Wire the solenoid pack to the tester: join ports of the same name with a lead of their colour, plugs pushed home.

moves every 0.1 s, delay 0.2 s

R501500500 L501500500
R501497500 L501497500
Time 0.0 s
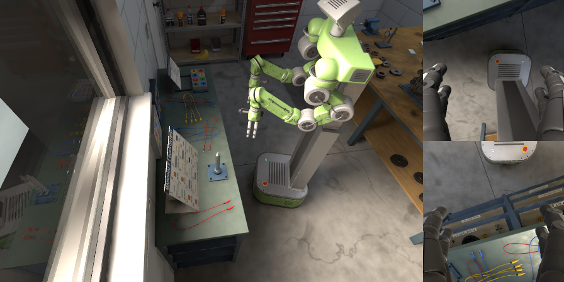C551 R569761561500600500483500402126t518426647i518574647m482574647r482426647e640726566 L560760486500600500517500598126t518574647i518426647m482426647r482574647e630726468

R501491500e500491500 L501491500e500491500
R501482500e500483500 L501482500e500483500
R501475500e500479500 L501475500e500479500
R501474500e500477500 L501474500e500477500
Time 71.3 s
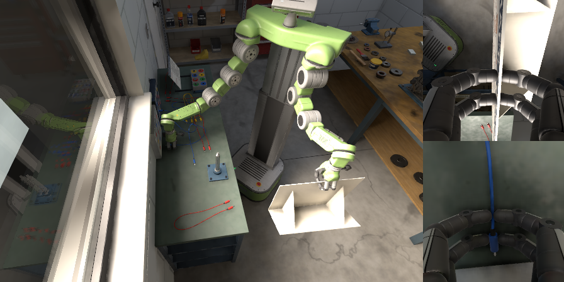C551 R432813492500600500503500400001t519491630i518508630m482513630r482486630e499734527 L634752386500600499510499401000t518513629i518498628m482498629r482513630e626716459

Rt500500499i500499500
Rt500508494i500486491m500487492r500514492
Rt500516487i500475480m500475482r500525482
Rt500521482i500469471m500470474r500530474
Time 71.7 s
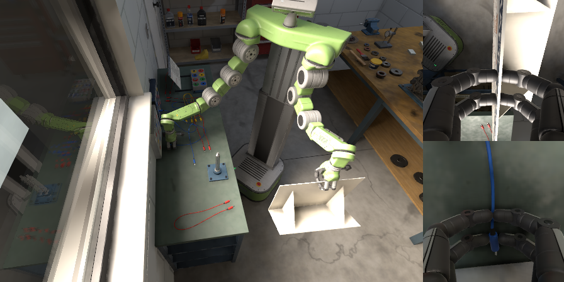C551 R432813491500600500503500400000t519492631i518507631m482513630r482487630e499734527 L634752386500600499510499401000t518513629i518498628m482498629r482513630e626716459

Rt500521484i500470473m500471477r500529476
Rt500520484m500472478r500529478
hold
hold
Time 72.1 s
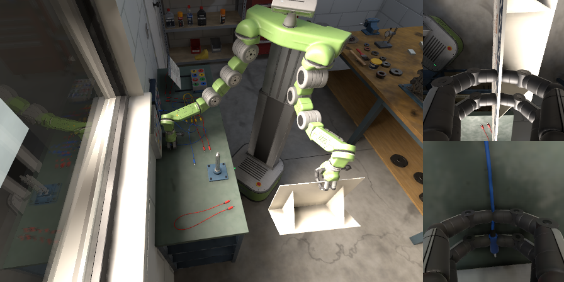C551 R432813492500600500503500400000t519493629i518506629m482510628r482489628e499734527 L634752386500600499510499401000t518513629i518498628m482498629r482513630e626716459

R502499502
R502495502
R501487501
R500478502
R502472505500498501500
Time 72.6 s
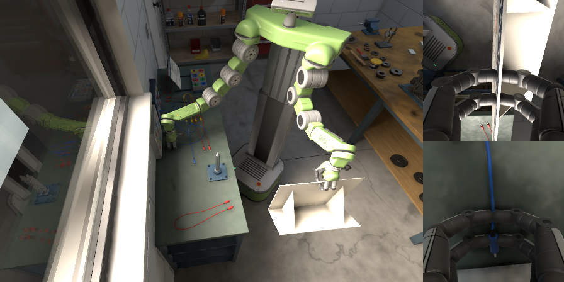C551 R432811492500600500502500400000t519493629i518506629m482510628r482489628e500735527 L633752386500600499510499401000t518513629i518498628m482498629r482513630e626716459

R505471509500496502500
R505476512500494502500
R504484513500494502500
R502495511500494502500
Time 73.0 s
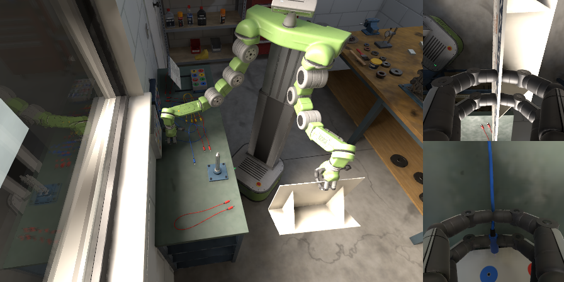C551 R434800495497600500507500400000t519493629i518506629m482510628r482489628e504737530 L634752386500600499510499401000t518513629i518498628m482498629r482513630e626716459

R500503509500495502500
R498506505
R498506502
R499504501
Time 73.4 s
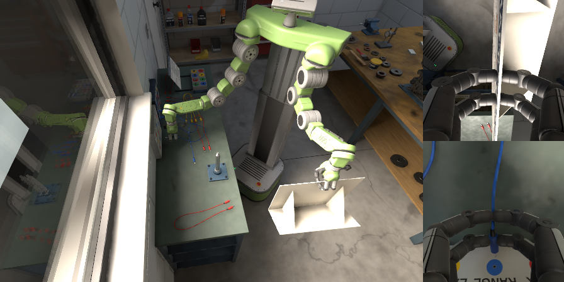C551 R434800498495600499514500401000t519493629i518506629m482510628r482489628e506739532 L633752386500600499510499401000t518513629i518498628m482498629r482513630e626716459

hold
hold
hold
R496499500500502500500
R490498498500503500500
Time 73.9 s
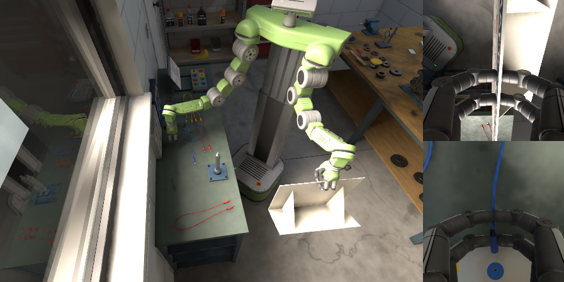C551 R433801498495600499514500401000t519493629i518506629m482510628r482489628e506739532 L634752386500600499510499401000t518513629i518498628m482498629r482513630e626716459

R487498497500504500500
R488498498499504500500
R490499499
R493499500
